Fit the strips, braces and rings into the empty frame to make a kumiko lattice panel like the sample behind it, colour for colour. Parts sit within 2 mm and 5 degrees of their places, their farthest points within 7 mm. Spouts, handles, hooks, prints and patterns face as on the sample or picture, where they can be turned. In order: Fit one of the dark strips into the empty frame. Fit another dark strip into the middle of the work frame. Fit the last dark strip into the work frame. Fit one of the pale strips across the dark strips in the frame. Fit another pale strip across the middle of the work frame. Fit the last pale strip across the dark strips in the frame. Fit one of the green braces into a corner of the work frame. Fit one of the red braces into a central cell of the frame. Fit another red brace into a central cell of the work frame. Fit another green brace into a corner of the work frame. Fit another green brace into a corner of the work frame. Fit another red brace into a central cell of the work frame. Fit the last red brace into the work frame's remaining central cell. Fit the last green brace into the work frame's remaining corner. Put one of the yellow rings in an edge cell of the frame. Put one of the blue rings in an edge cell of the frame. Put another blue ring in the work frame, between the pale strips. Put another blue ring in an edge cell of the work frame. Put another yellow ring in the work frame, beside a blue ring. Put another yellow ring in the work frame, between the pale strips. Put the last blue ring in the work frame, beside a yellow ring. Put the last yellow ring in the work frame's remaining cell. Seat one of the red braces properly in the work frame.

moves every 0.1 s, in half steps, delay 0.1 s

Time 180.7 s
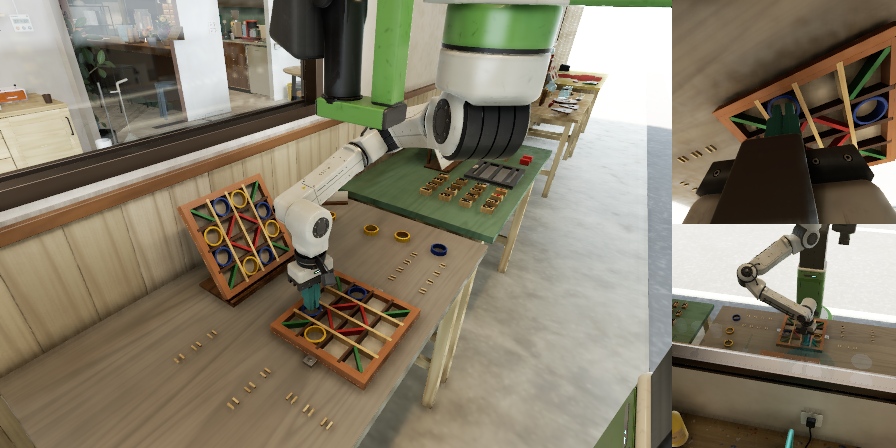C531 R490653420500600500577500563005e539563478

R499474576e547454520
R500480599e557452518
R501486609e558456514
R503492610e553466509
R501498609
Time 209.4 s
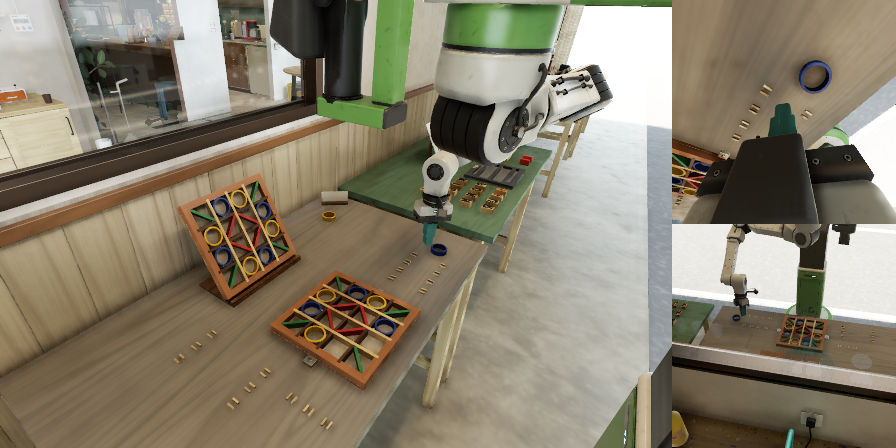C531 R576650482500600500599500516000e629537448

R543520530
R522518515
R507514504
R500508500
hold
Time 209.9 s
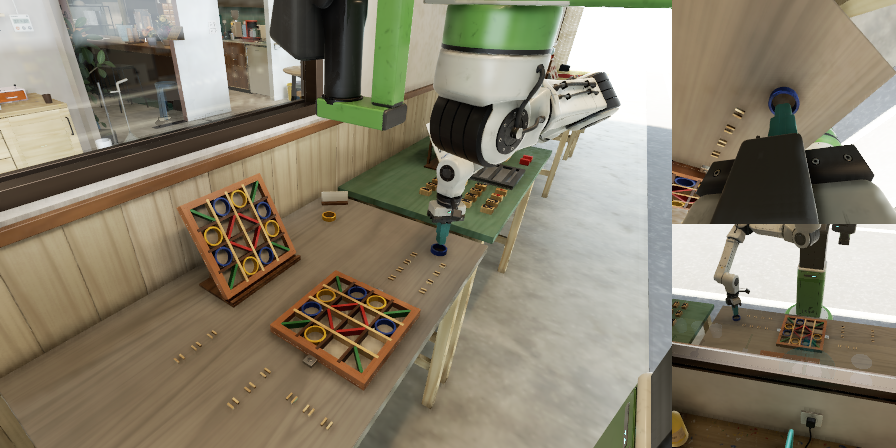C531 R584654487500600500599500516000e630540446

hold
hold
R501508499
R501518499
R499524499e500526497
R500524500e504534490
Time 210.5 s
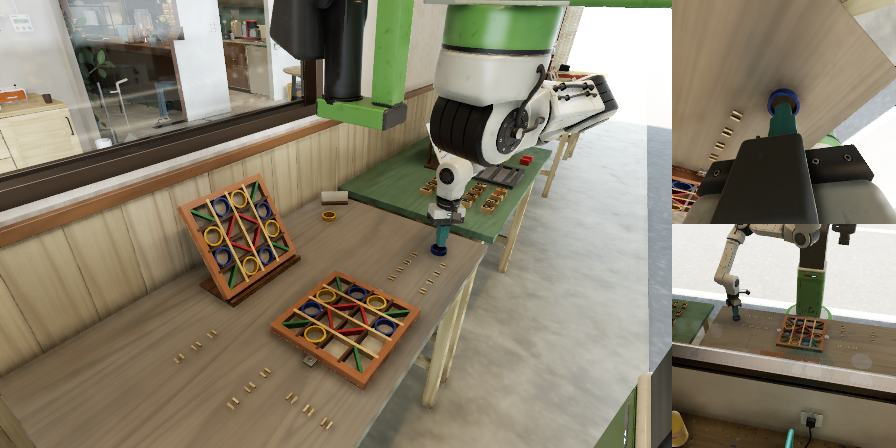C531 R584656487500600500599500516000e629542447

R500522500e505536486
R500518500500500500514e503526491
Re501514496
R500504500
hold
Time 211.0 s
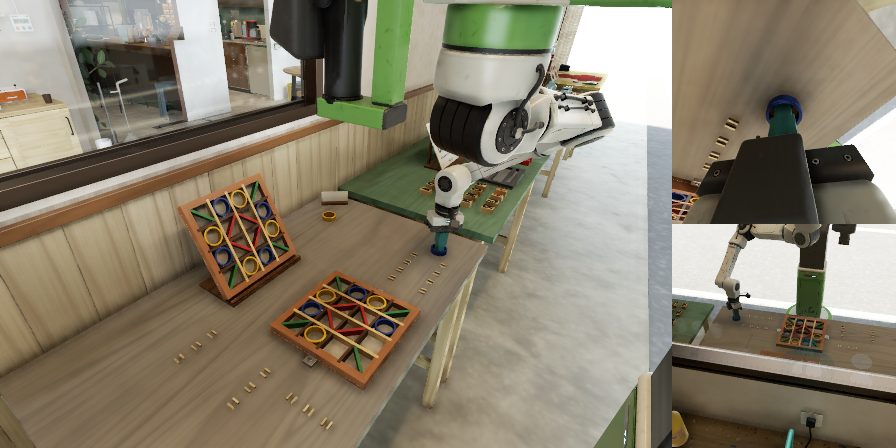C531 R584661487500600500599500516000e630549444

hold
hold
hold
hold
hold
hold
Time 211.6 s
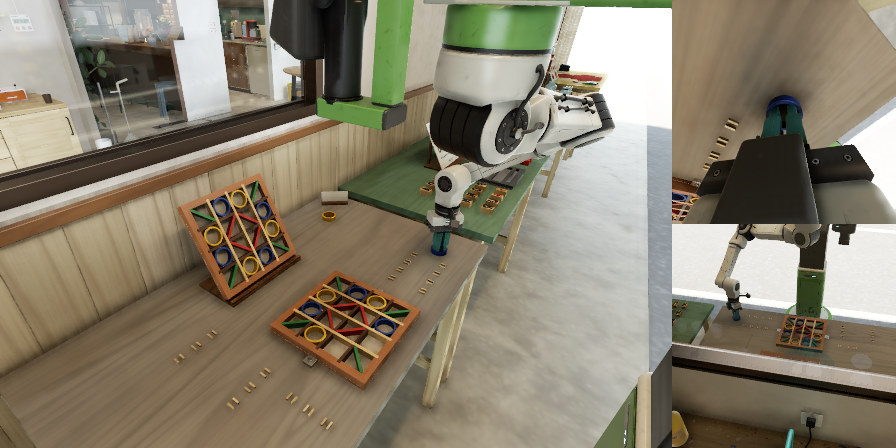C531 R584661487500600500599500516011e630549444

R500472500
R497448497
R485448481
R469462463
R452470440
